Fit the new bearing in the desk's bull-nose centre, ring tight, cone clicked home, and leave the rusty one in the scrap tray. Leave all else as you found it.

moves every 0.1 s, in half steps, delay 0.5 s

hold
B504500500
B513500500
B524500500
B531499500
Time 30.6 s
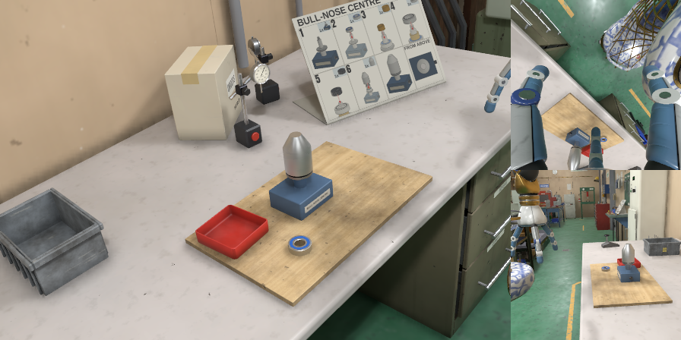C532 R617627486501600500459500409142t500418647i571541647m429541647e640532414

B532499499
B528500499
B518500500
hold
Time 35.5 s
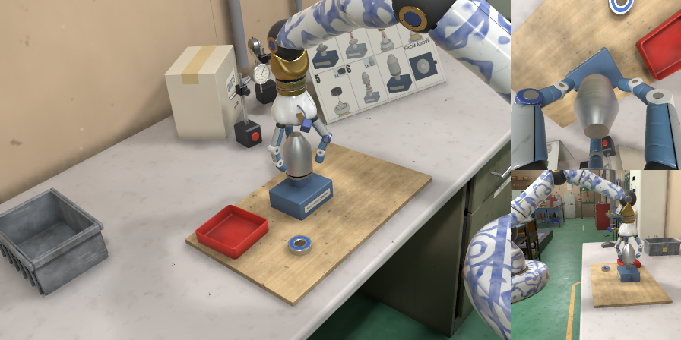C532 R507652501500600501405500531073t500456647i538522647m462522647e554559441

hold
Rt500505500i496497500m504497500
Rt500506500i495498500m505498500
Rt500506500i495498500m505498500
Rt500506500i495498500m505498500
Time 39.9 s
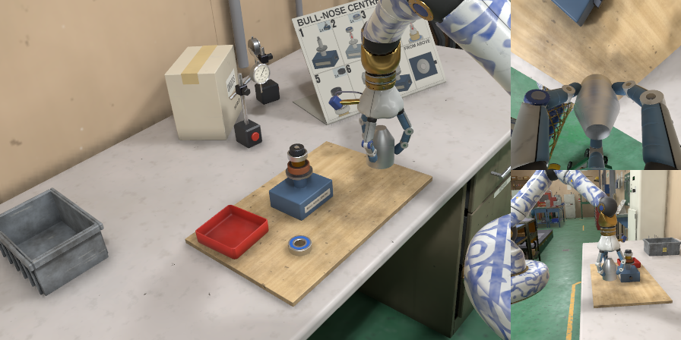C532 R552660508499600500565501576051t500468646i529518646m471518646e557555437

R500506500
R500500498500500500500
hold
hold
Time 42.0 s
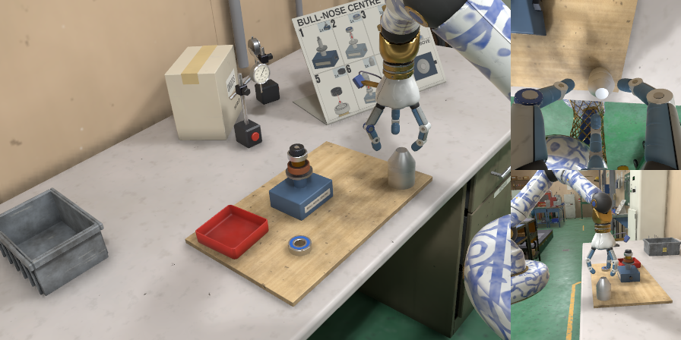C532 R557652508499600501596501529073t500456646i538522646m462522646e556556435

R392482482498570502500e464548490
R398490484498560502500e466550498
R408500486500550502500
R436510490500534502500
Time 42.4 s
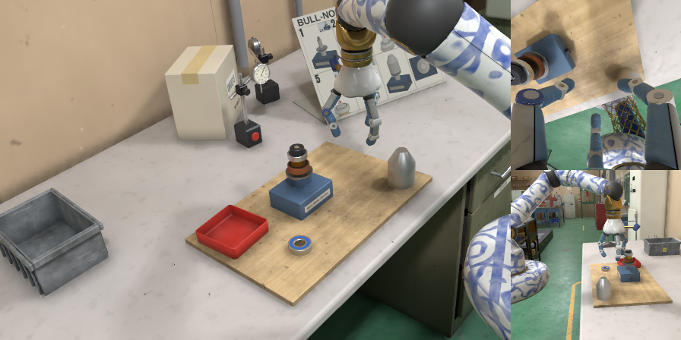C532 R536643505500600500598500480073t500456647i538522646m462522647e549561427

R464514494498518502500
R484510498
R494504500500502502500
R500502500
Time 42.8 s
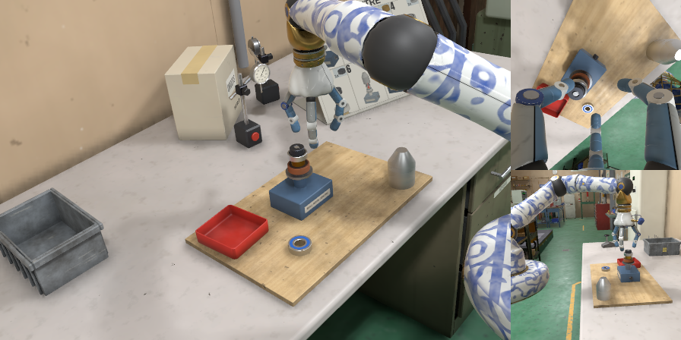C532 R514639502500600500576500436073t500456647i538522646m462522647e541571425

R500500500500500500500
R500500500
R500502500t500503500i498499501m503498500
R500510498t500509500i493496501m508496500
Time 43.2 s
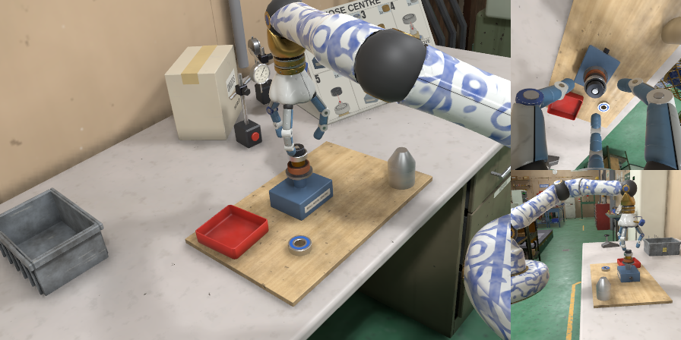C532 R507641501500600500568500427073t500456647i538522646m462522647e539576426

R500518498t500512500i490494500m511494500
R500522500t500512500i489494500m510494500
R500520500t500506498i493496498m507495498
R500512500t500518493i477487490m523487490
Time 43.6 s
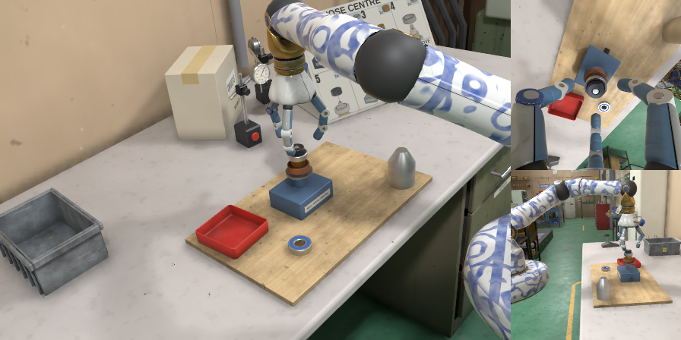C532 R507642501500600500568500426072t500456647i538522646m462522647e539576426

Rt500501500i499499500m502499500
Rt500509498i489493496m511494496
Rt500493503i508504504m491505504
Rt500498502i503502503m497502503
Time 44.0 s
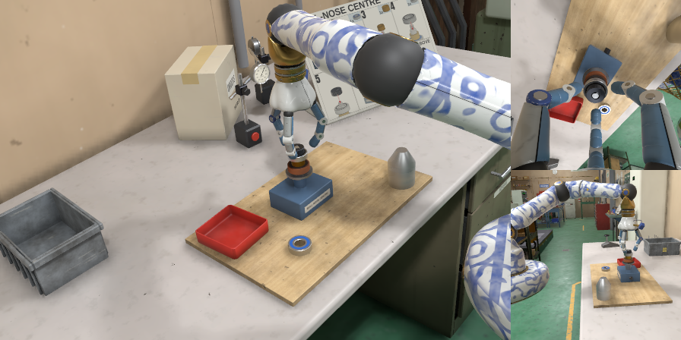C532 R507646501500600500568500426048t500469647i528517647m473516647e538577425

Rt500499501i500500501m500500501
Rt500509497i489494495m512493495
Rt500501500i499499500m501499500
Rt500502501m499501501
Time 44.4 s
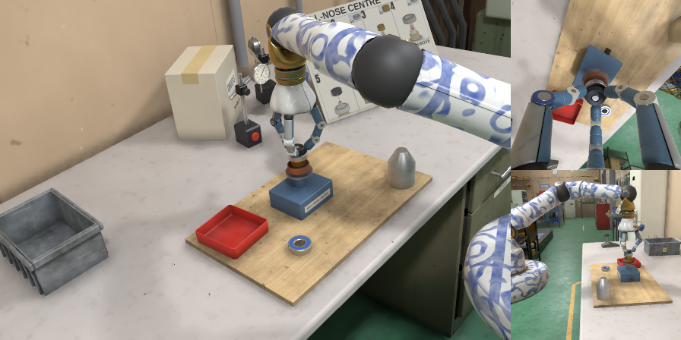C532 R507647501500600500568500426027t500477644i519511644m482510644e538578425

Rt500502500i497498499m504498499
Rt500510496i487492494m513493494
Rt500515493i481489490m519489490
R500498500500498500500
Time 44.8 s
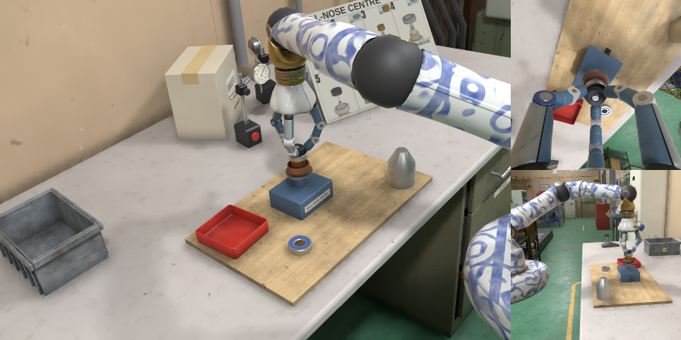C532 R507647501500600500568500426027t500477645i518511645m483510645e538578425

R500498500500484500500t500513494
R500498500500466500500i484490491m516491491
R500498500500456500500
R500498500502450500500i485488491
R500498500502448500500e504492500
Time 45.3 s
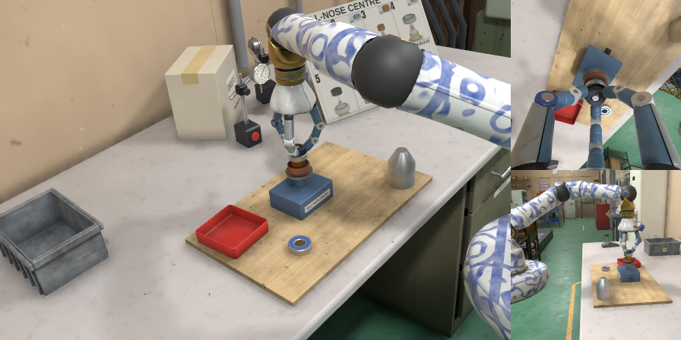C532 R507647501500600500568500426024t500479645i517510645m484509645e538578425

R500498498500448500500i488485492m519495491
R500498498500446500500i489483492m520498491
R500496498500446500500
R500498500500446502500i490479490m518502492
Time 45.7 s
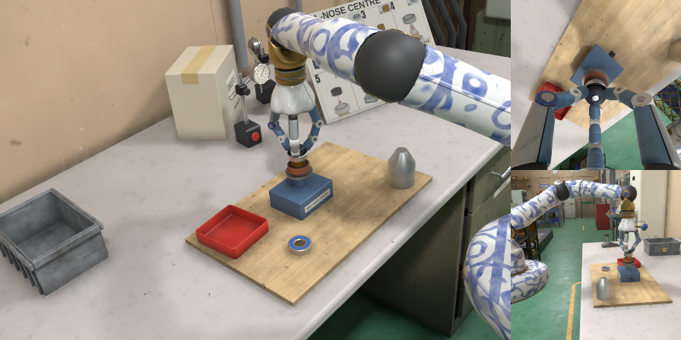C532 R507647501500600500584500447024t500479645i515513645m483507645e539576426

R500498502500442502500e506490504
R500496500502430500500i492475490m518505493
R500498500502416500500i493474490m518506493
R500496502500404500500
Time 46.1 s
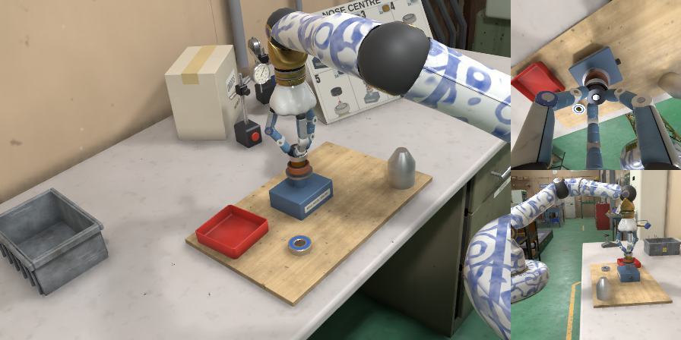C532 R507647500500600500599500484023t500479645i514515645m484503644e540574426

R498496502500394500500
R496498502500390502500e516480514
R496498502500388502500t500511495m513499494
R494498502500390502500
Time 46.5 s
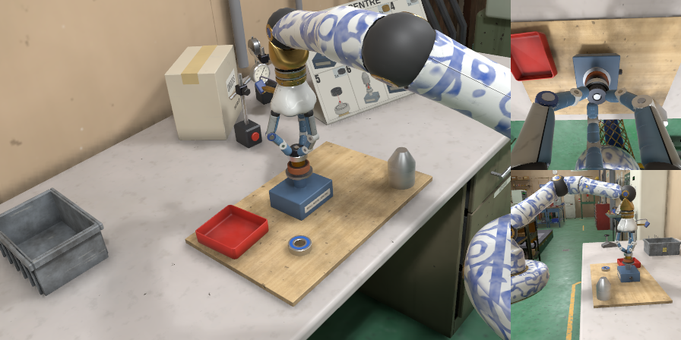C532 R507647500500600500595500532022t500480645i515516645m485504644e541571427

R494496500500390502500
R492496498502390500500i484480488m511498494e516484516
R492498496502390500500e514488514
R492496494500390500500e516486516
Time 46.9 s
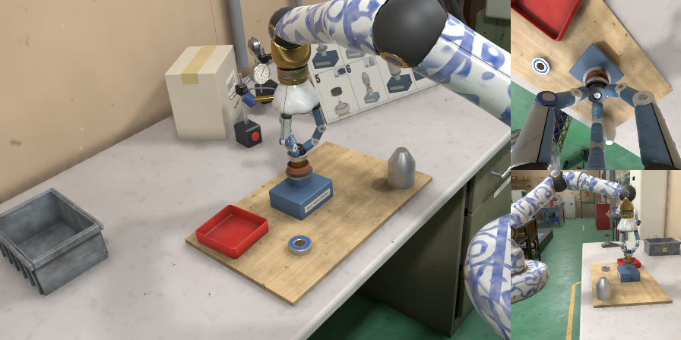C532 R508647501500600500544500590023t500480645i521511646m489509643e545566430

R494496494498390500500i483481488m511497495e518486518
R494496492498390500500
R496496492500390500500i482481487
R498496492500390502500i481481486
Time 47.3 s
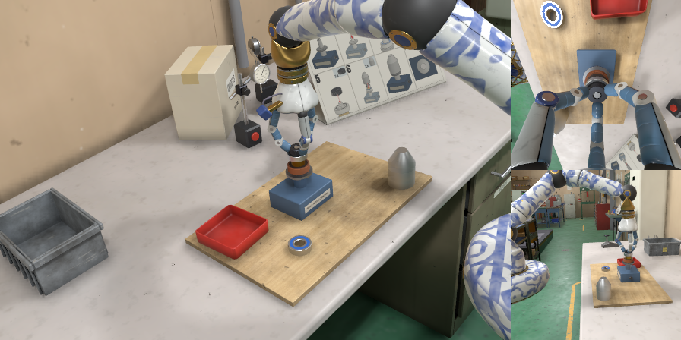C532 R508647502500600501463499593023t500480645i522510646m489510644e549562434

R498496492500390500500
R500496492500390500500i482481487e514492514
R500496490500392500500i483482488
R502496492500390500500
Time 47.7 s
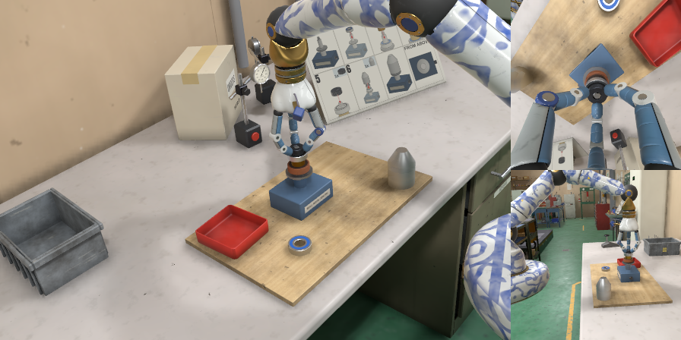C532 R507646502500600500406500535024t500480645i521510646m487510644e553560438

R504496492500390498500i481482487
R504496494500390498500
R504496494500392500500
R506496496500392500500t501512495i483483489m512499495e516492512
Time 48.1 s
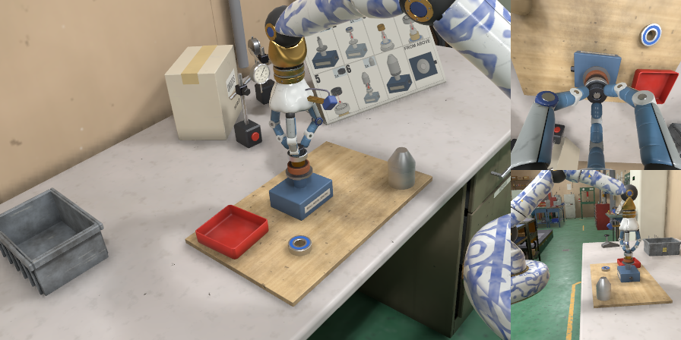C532 R506646502500600501411500454024t500480645i520510645m487509644e557557442

R506496496500392500500
R506496498502392500500t501513494i482483487m511499495
R506496500502394500500e528494530
R506498500500414498500e542498556
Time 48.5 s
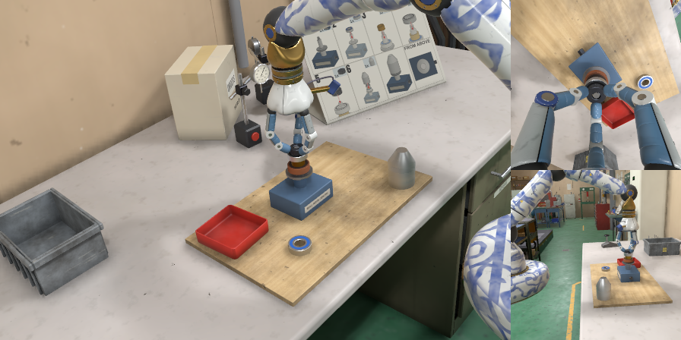C532 R505646501500600500475500403024t500479645i520510645m487508644e560556446

R506498500500434498500e558506582
R506498502500444500500t501513494i481484488m509499496e566522598
R504496502500450500500e564536598
R502494504500470502500e540530564
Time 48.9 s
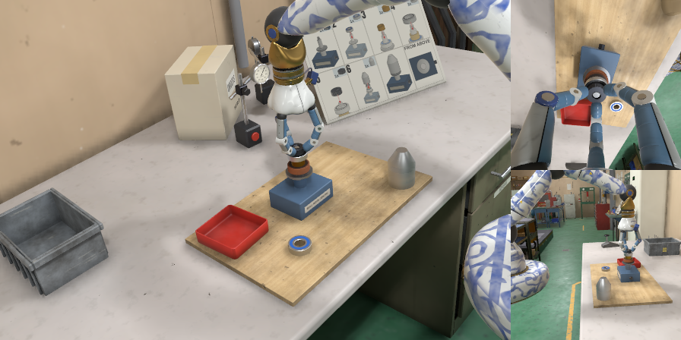C532 R506646500500600500554500416024t500479645i521509646m487508644e564554450

hold
Rt501512495i481484487m509499496
hold
Rt501509496i485488491m506499497
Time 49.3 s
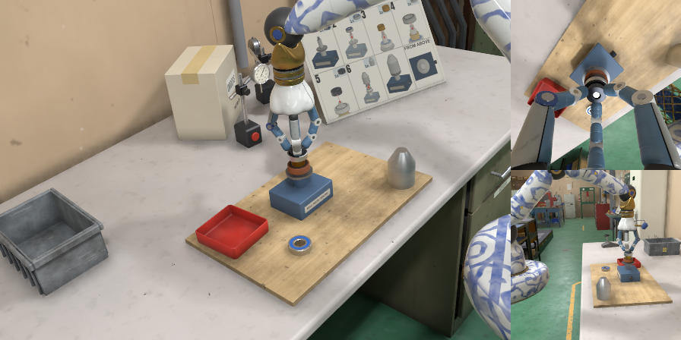C532 R506646499501600500588499453024t500479645i521509646m488508644e575556465

Rt500503499i495495498m502500499
Rt500499500i501500500m499500500
Rt500499500m499501500
R502498502500508500500t500498500i502500500m499501500
R502500502500550500500t500498500i502501500m499501500
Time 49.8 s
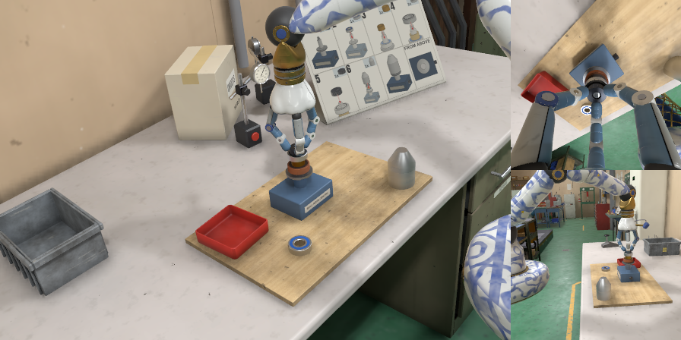C532 R506646500500600500592500461024t500479645i521510646m487509644e580560473

R502500500500594500500t500497500i503501500m498501500
R500500498498614500500i501501499m499501499
R500500500498618500500
R500498502500618500500
R500500500500616500500i500501501m496502501
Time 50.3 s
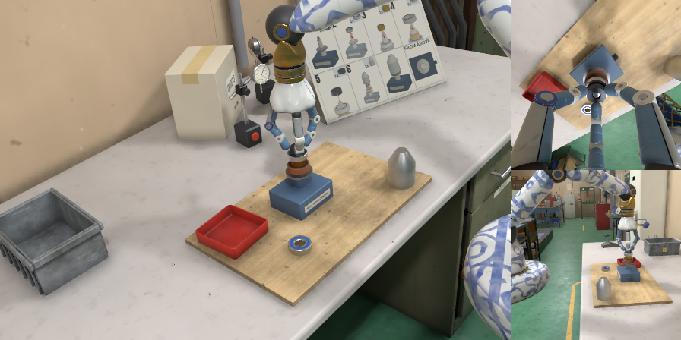C532 R506646500500600500591500459028t500477646i522511646m484510645e580560473

R500500500498616500500m495502501
R500500500498618500500
R500500500500618500500t500499500m497501501
R500498500500616500500i500501500m497501501
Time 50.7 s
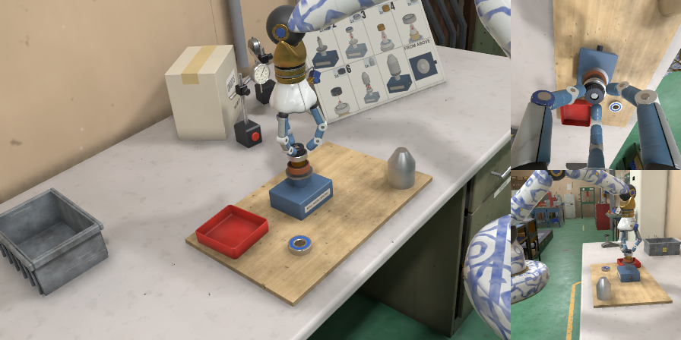C532 R507646500500600500534500406033t500474646i524512646m483511644e577557469

R500498500498616500500t500499501
R500500500498618500500t500499501
R500500500498618500500
R500500500498616500500
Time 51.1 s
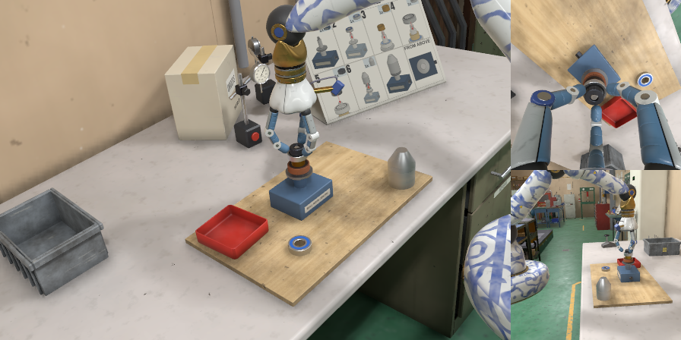C532 R507646500500600500448500415036t500474646i524513646m479513645e574555463

R500500500500616500500
R500500500500618500500
R500500500498618500500
R500500502498618500500
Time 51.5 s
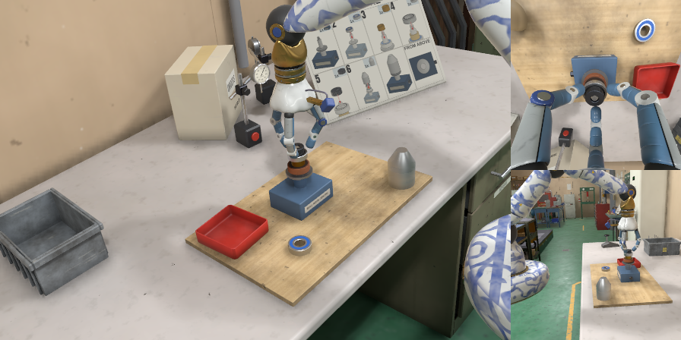C532 R506646500500600500401500487039t500473647i524513647m477514646e571554459

R500500502500616500500
R502500500500616500500
R502500500498616500500
R500500500498618500500
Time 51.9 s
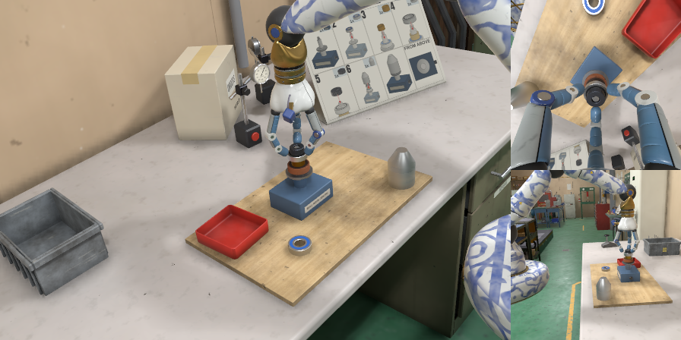C532 R506646500500600500427500569039t500472647i524514647m476514646e567554454

R500500500500618500500
R500500500500616500500
R500500500500618500500
R500500500500616500500
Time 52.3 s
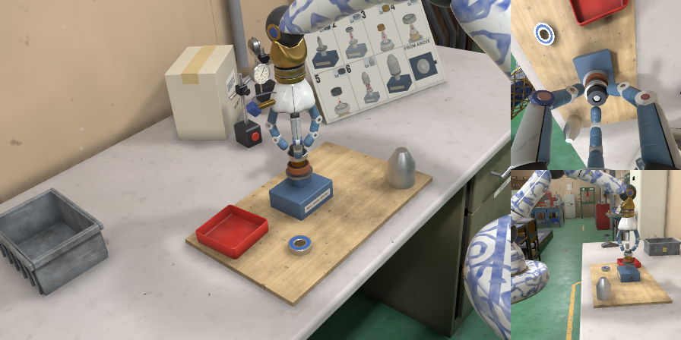C532 R507646500500600500508500600039t500472647i524514647m476514646e564554450

R500500500498616500500e486506486
R500500500498618500500
R502500500498616498500
R500500500500608498500
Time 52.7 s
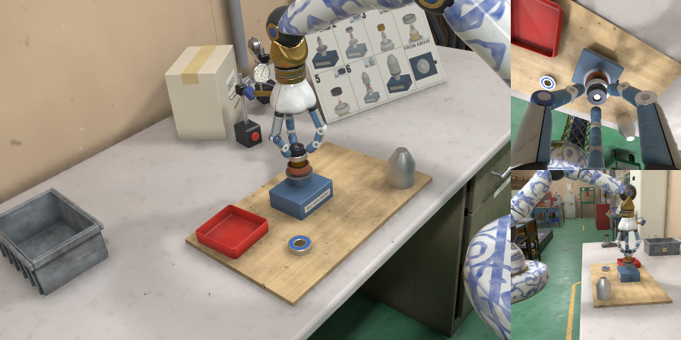C532 R507646500500600500583500556039t500472647i524514647m476514646e560555445

R500500500500568500500
R500500500500524500500
hold
hold
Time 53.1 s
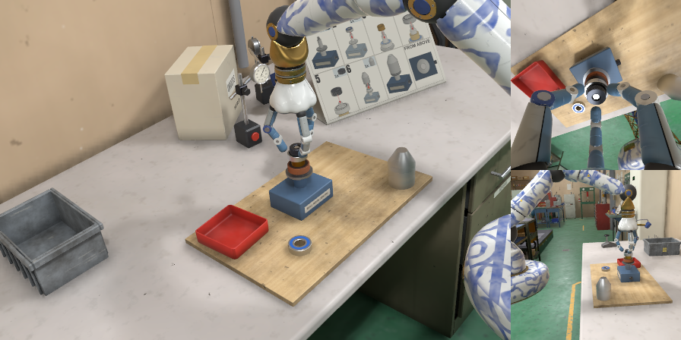C532 R507646501499600500595500470039t500472647i524514647m476514646e557557442

Rt500503500i498499500m501499501
Rt500505500i496498500m503498501
Rt500505500i496498500m504498500
Rt500505500i496498500m505497500
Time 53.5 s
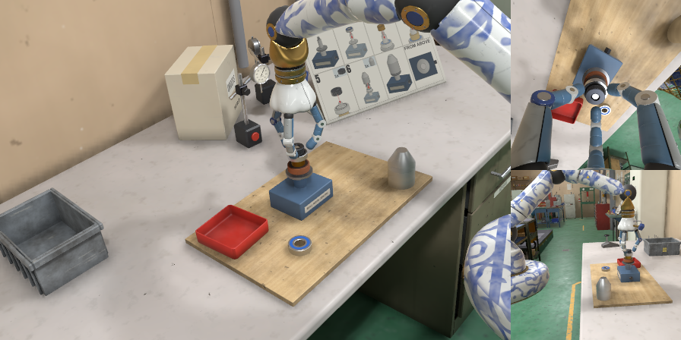C532 R507646500500600500568500426039t500472647i524514647m476514646e554558439

Rt500501500i496498500m505497500
Rt500503499i497498499m503498499
Rt500507497i493496496m507496496
Rt500510495i489494494m510494494
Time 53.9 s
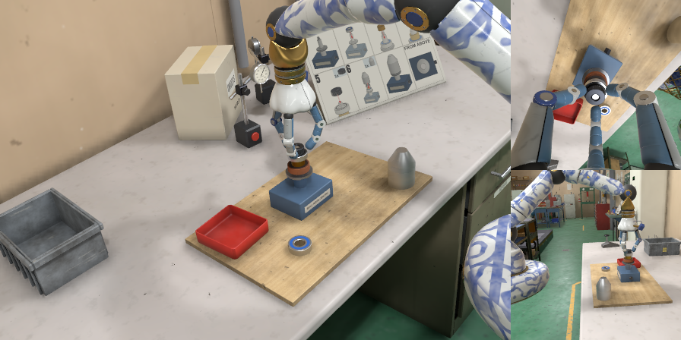C532 R507646500500600500568500427034t500476647i522512647m478513647e554558439

R500498500500492500500t500510496m509495495
R500498500500450500500t500508497i493495497m506496497
R502498500500406500500t500507497m505497497
R500496498502386500500i493493496m507497497
R500496498502382502500t500508496i492492495m508496496
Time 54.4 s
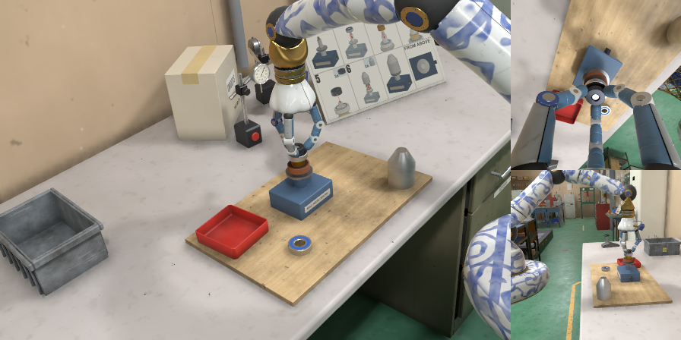C532 R507646501500600500568500427027t500478647i519511646m483510646e554558439

R500496500500382502500t500509496i490491494m510495495
R500496500500382500500t500510496
R500496498502384500500
R500496498502384500500i490490494
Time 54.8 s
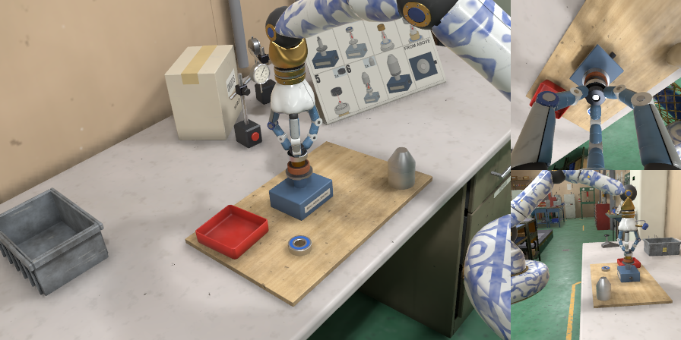C532 R507646501500600500590500456025t500479646i517512646m483509645e556558441

R500496498500382500500
R500496498500382500500
R500496498500382500500
R500496498500384500500
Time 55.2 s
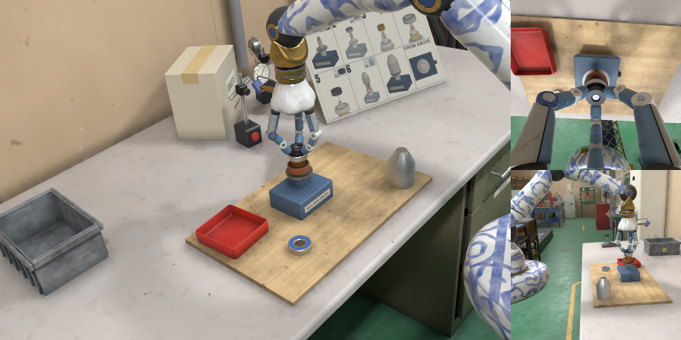C532 R507646501500600500591500542025t500479646i518512646m483510645e560555445

R500496498500382500500
R500496498500382500500
R500496496500382500500
R500496496500382500500
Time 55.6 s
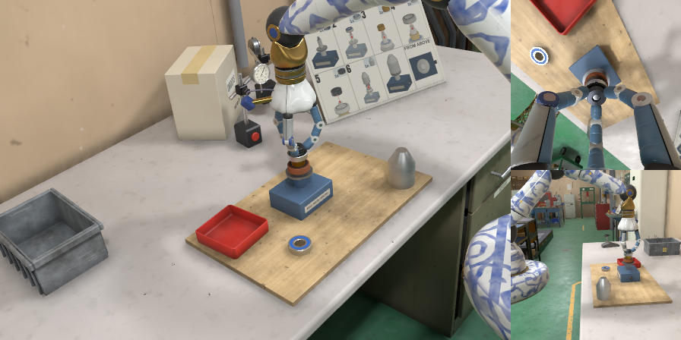C532 R507646501500600501524499597025t500480646i518512646m483510645e563554449

R500496496500382500500
R500496498500382500500t500508497m513495494
R500496498500384500500
R502496498500382500500
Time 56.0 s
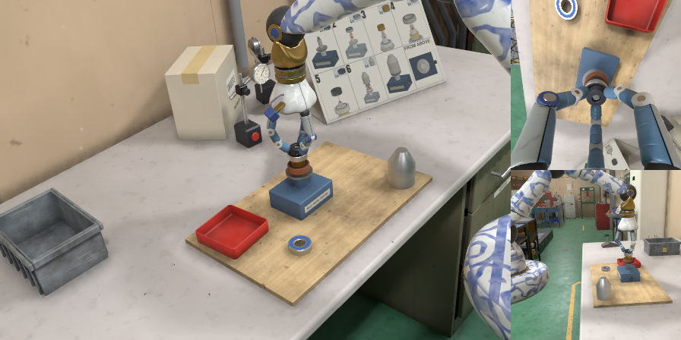C532 R507646501500600501439500579025t500480646i517512646m483510645e567554454

R502496498502384500500
R502496498502384500500
R502496498500384498500
R500496498500382498500
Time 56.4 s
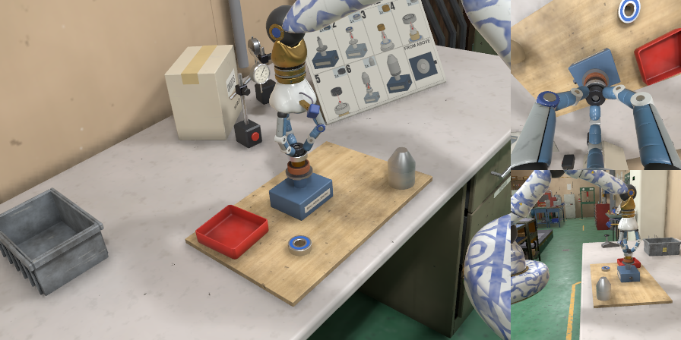C532 R506646501500600500400500502025t500480646i517510645m481509646e570554458

R500496498500382500500t500510495i492493495m514497494
R502496498500382500500
R502496498502382500500
R502496498502384500500i490494495m511496495
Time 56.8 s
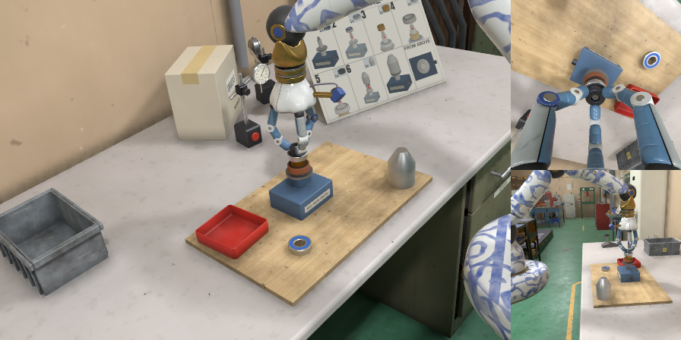C532 R506646501499600500435500424025t500479646i517510645m481509646e573555462

R502496498500384500500
R502496500500392500500e518516530
R502496498500432500500
R502496498500476500500
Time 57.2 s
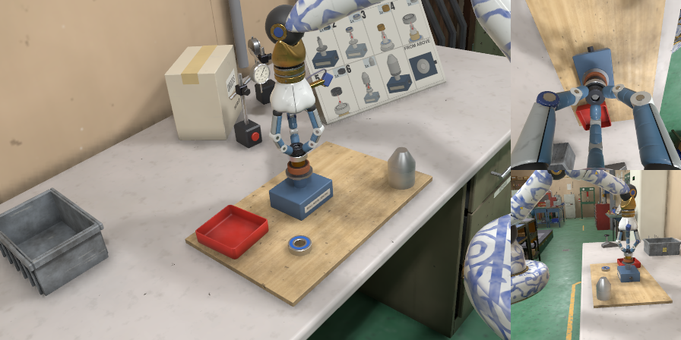C532 R506646501500600500519500402025t500479646i518509645m483510645e576557467

hold
hold
Rt500505498i495497498m505498498
Rt500501500i499500500m501500500
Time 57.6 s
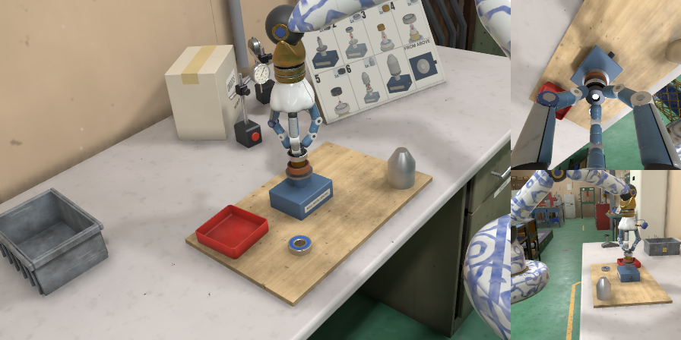C532 R506646501500600500587500451025t500479646i518509645m483510645e579559473

Rt500499500i501500500m499501500
R500498500500508500500t500499500i501501500m499501500
R500498500500550500500t500498499i501501499m498501499
R500500500498594500500t500498500i502501500m497501500
R500500498498614500500t500496500i503502500m497501500
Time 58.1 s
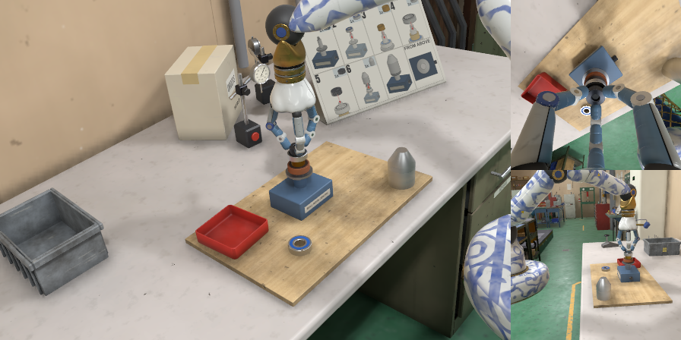C532 R506646501500600500592500461026t500479646i518510646m483510645e580560474

R500500500500618500500t500497500m497502500
R500498500500616500500i502502500m497502501
R500498500500618500500t500499500m497502501
R500500500500618500500i501501501
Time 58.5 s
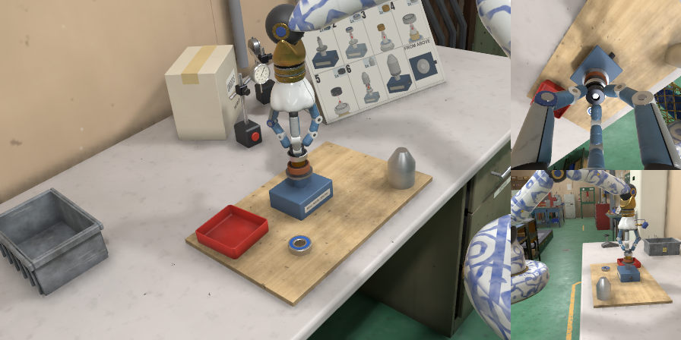C532 R506645500500600500579500438030t500476646i520511646m481511645e579559473

R500500500500618500500i501501501
R502500500498616500500
R500500500498616500500
R500500500500616500500
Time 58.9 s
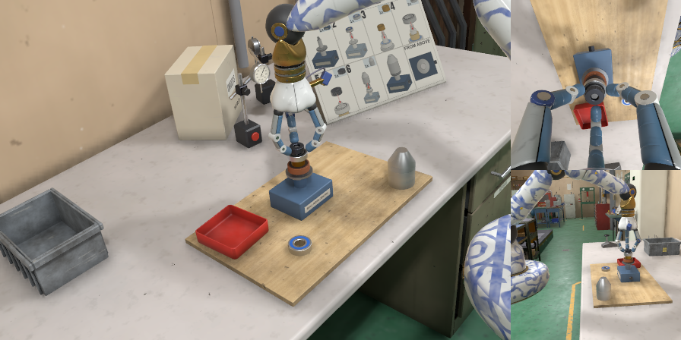C532 R507645500500600500502500400037t500473646i523513646m478513646e576557467

R500500500500618500500
R500498500498618500500
R500500502498616500500
R500500500500616500500e490498486
